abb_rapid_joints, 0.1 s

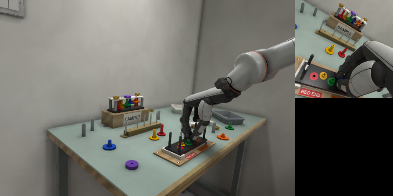R joints -28 -15 132 -4 24 -4, 476 257 845, 5 9 -99, 90 43 9, 0, tips 22 57 176, 33 76 177, 9 79 177, -14 61 80, -31 59 72. Torso joints 302. Base. Camera -83 515 1065, 97 -16 -17, -15 -99 7
MoveAbsJ [-28.4,-14.7,131.8,-4.2,24.0,-3.6], vmax, fine, tool0;
g_MoveTo 0.0;
Set_thumb [21.6,56.7,176.4];
Set_index [33.4,75.8,177.4];
Set_middle [8.6,78.6,177.4];
Set_ring [-14.4,61.0,79.7];
Set_little [-31.2,59.0,72.4];
Set_torso [301.6];
Set_base [0.0,0.0,0.0];

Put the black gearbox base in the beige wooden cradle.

g_MoveTo 3.3;
Set_thumb [21.2,54.3,176.4];
Set_index [33.3,78.5,177.3];
Set_middle [8.6,80.9,177.5];
Set_ring [-14.3,60.6,79.8];
Set_little [-32.2,59.0,72.4];
Set_base [0.1,0.0,0.0];
